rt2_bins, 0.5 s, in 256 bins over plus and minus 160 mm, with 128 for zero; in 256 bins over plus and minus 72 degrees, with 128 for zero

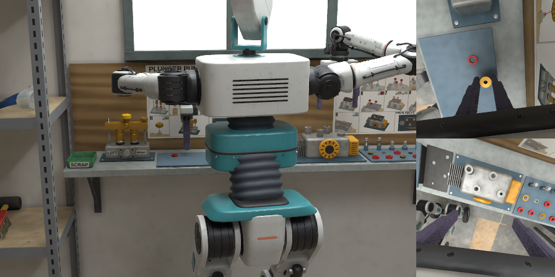R 311 -401 221, 0 0 -100, 0 -100 0, 128. L 507 134 46, 0 0 -100, 99 -13 0, 27. Base. Camera -1679 457 631, 95 -18 -25, -19 -98 -1

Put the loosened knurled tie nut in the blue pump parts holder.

0 128 128 128 128 128 128 0 128 128 113 128 128 128 172 128 128 128
